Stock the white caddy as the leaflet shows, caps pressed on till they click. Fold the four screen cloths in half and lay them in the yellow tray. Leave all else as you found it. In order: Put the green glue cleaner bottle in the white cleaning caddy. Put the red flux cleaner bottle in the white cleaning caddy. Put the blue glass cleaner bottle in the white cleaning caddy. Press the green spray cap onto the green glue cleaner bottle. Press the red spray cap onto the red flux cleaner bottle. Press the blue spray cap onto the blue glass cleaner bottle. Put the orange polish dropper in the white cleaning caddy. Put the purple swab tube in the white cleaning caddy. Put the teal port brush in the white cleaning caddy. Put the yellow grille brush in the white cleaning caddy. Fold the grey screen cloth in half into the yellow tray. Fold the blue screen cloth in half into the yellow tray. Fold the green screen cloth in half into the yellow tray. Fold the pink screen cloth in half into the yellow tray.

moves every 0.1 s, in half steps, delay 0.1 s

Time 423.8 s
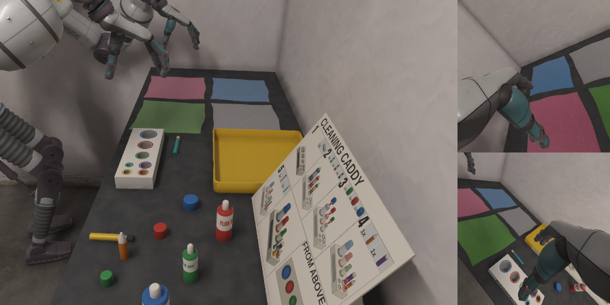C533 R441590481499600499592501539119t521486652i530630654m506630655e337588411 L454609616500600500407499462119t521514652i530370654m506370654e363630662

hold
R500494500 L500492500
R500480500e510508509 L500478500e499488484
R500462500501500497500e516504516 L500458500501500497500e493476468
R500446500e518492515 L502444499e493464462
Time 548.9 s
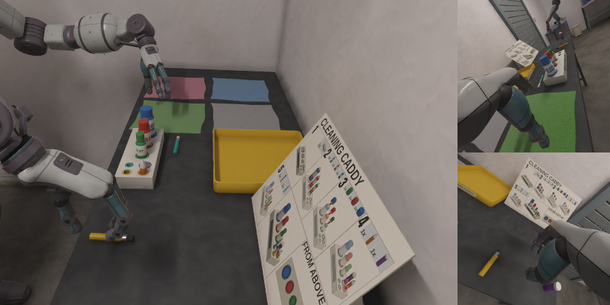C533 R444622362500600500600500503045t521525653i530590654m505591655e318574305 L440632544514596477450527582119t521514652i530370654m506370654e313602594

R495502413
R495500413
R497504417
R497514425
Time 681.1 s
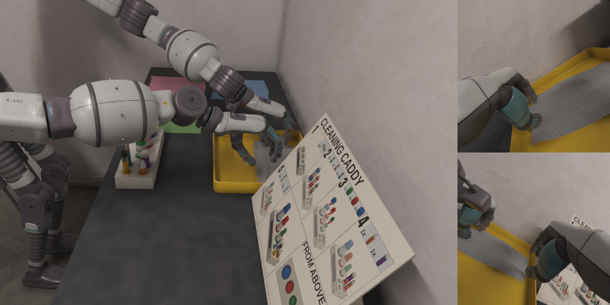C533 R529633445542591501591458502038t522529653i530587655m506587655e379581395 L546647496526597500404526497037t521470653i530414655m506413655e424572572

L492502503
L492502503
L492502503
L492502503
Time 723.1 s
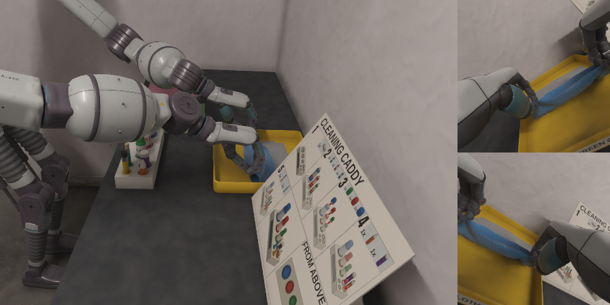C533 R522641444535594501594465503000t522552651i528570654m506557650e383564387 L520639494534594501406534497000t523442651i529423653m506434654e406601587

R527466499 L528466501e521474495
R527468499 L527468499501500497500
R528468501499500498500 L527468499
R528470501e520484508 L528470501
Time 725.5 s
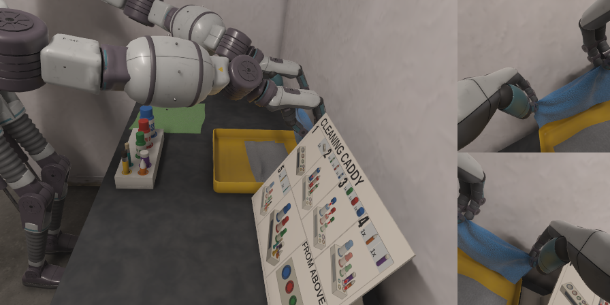C533 R558614444541591501591459503000t522552651i528570654m506557650e407553403 L556612495541591501409541498000t523442651i529423653m506434654e428564576

hold
hold
hold
hold
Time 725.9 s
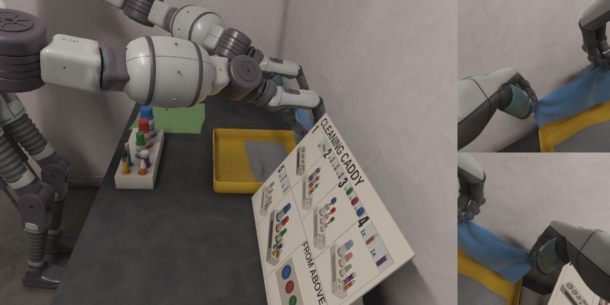C533 R558614444541591501591459503000t522552651i528570654m506557650e407554403 L556613495541591501409541498000t523442651i529423653m506434654e428564576

hold
hold
hold
hold
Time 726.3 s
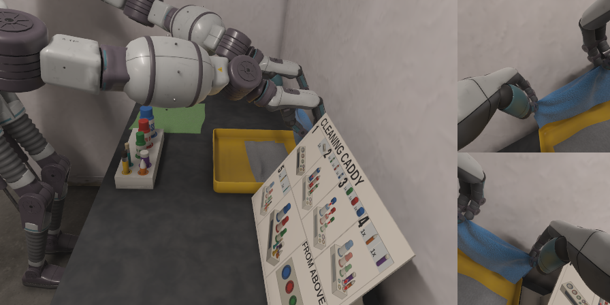C533 R558614444541591501591459503000t522552651i528570654m506557650e407554403 L556613495541591501409541498000t523442651i529423653m506434654e428564576

hold
hold
R498508501 L498508501
R494516500 L494516500e502496506
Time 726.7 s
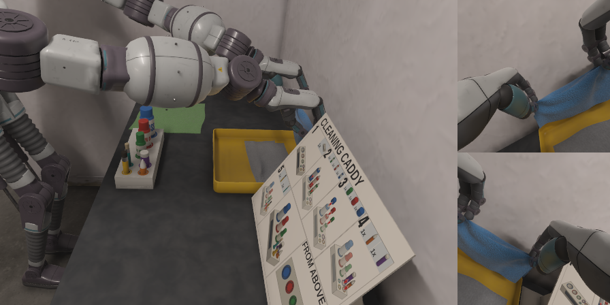C533 R558615444541591501591459503000t522552651i528570654m506557650e407554403 L556613495541591501409541498000t523442651i529423653m506434654e428565576

R491526499501502502500 L489526499499500503500e505490509
R489528499 L489526499e505488509
R484532501501500502500 L483530500499500503500e501500508
R479532501 L481530500e497510510
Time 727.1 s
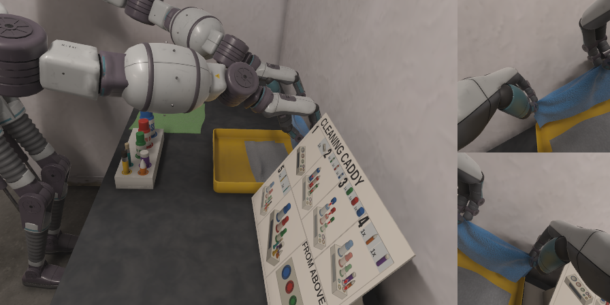C533 R556620444540592501592460502000t522552651i528570654m506557650e406556403 L554618495540592501408540497000t523442651i529423653m506434654e428563578

R478526499501500502500 L477526500499500503500
R475526500 L475526500
R473524501 L473526501501500502500
R473524501499500503500 L473524501501500502500
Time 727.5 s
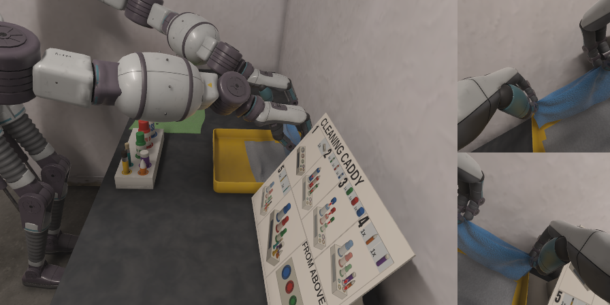C533 R550626445539592501592461502000t522552651i528570654m506557650e401560401 L548625495539592501408539497000t523442651i529423653m506434654e427567581

R472524499 L472520499501500502500
R472522499 L472522499
R470524500 L470522500501500502500
R470520500501500502500e482504485 L471522502
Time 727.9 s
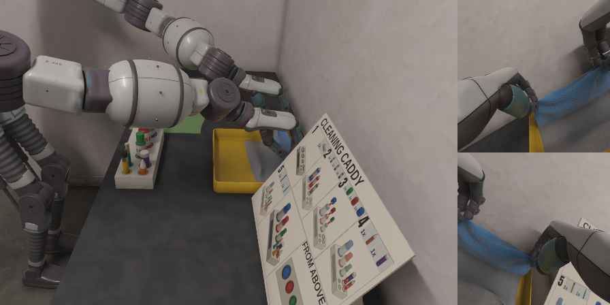C533 R544631444538593501593462502000t522552651i528570654m506557650e397563398 L541629495538593501407538497000t523442651i529423653m506434654e425571585

R470518500e482502485 L471518502499500503500
R470518500e480504486 L468520500
R469522502 L468520500501500502500
R468520500501500502500 L470520500e496510514
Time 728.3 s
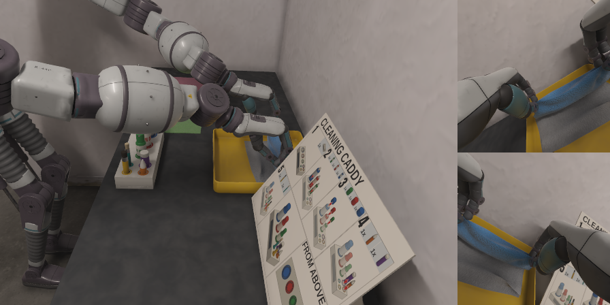C533 R538635445537593501593463502000t522552651i528570654m506557650e393564395 L535633495537593501407537497000t523442651i529423653m506434654e423575588

R468520498 L470518500501500502500e496508514
R468518500 L468518498e494512515
R469518502 L468516498
R468520500501498502500 L468520500501500502500
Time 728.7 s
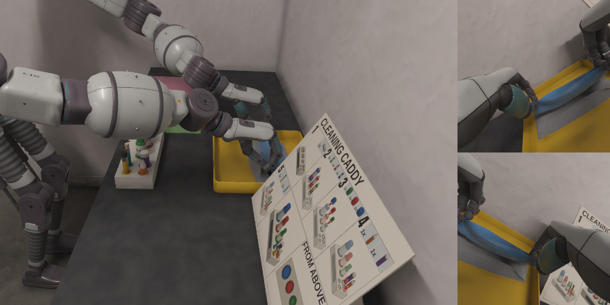C533 R532639445536593501593464502000t522552651i528570654m506557650e390565393 L529637495536593501407536497000t523442651i529423653m506434654e423576591

R470518498 L471518502
R470518500501500502500 L470518500
R468520500 L468522500501500502500
R470520500 L470520498e493510509
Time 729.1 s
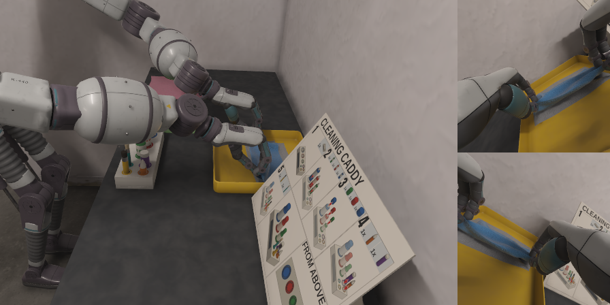C533 R525643444535594501593465502000t522552651i528570654m506557650e385567390 L522641495536593501407536497000t523442651i529423653m506434654e421580594

R470520500 L470518500e494508508
R470520500499500503500 L470518500499500503500
R473518501 L473520501
R477514502 L477514502
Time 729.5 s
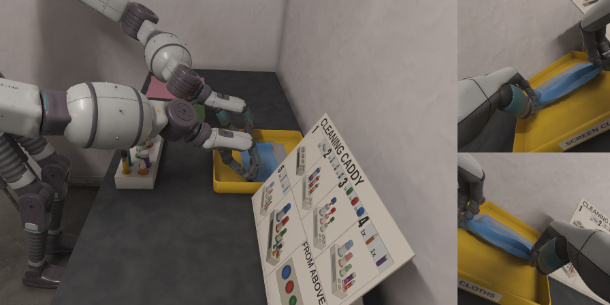C533 R518647444534594501594466502000t522552651i528570654m506557650e380569388 L515645495534594500406534497000t523442651i529423653m506434654e418583596

R484510501 L483510500
R487508500 L489508499
R493506498
L497502499
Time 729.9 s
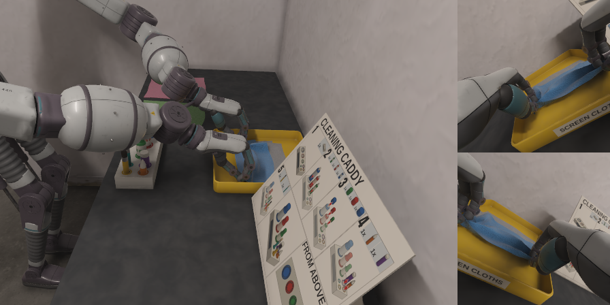C533 R515649445534594501594466502000t522552651i528570654m506557650e378569387 L513647495534594500406534497000t523442651i529423653m506434654e417585597

hold
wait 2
R498498501t503519492i501483494m500502501 L498498501t501481491i500511496m501506496
R497496499t501500499i501498498m500509502 Lt500501498i500501499m500493499
R497496499t499478503i501515500m499525505 L496496501t498525502i501490501m500486500
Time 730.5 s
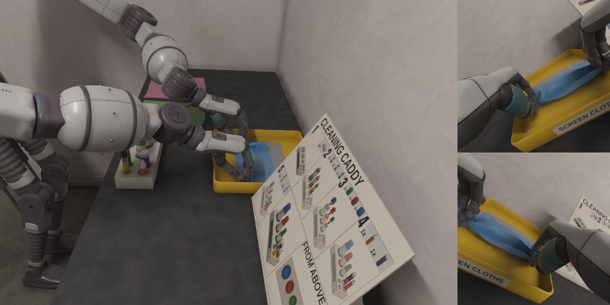C533 R515649444534594501594466502000t522552651i530571654m506559651e378569387 L512647495534594500406534497000t524442650i529422653m506432653e417585597

R496496501t499475502i500519500m499530504 L496496499t498532503i500486502m500481501
R496496501t499474502i500520501m500520501 L496496499t498530502i500487502m500482501
R496496499t500488500i500510500m500513500 Lt499515501m500487501
Rm500506500 L498498501t500505500
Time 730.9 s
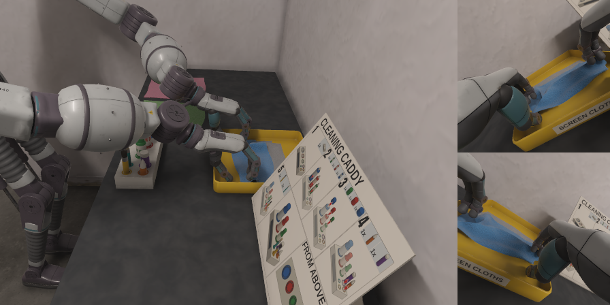C533 R514648444534594501594466502042t521526653i530590654m506587654e378569386 L512646495534594500406534497042t521473653i530409655m506412654e417585598

R496496501 L496496501m500498500
R498494501 L496492501
R497488499e502486493 L498488501
R497482499 L497482499e507488502
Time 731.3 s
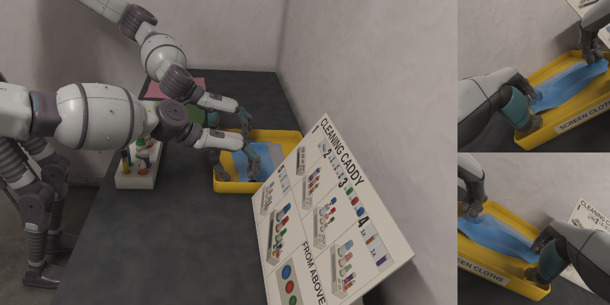C533 R513646444534594501594466502047t521524653i530592654m506592654e377567385 L511644495534594500406534497047t521476653i529408655m506408654e417585598

R497474499 L497474499e510484503
R498464501 L500462500e510482505
R498458501 L500458500e510484505
R500452500 L500454500e510482505
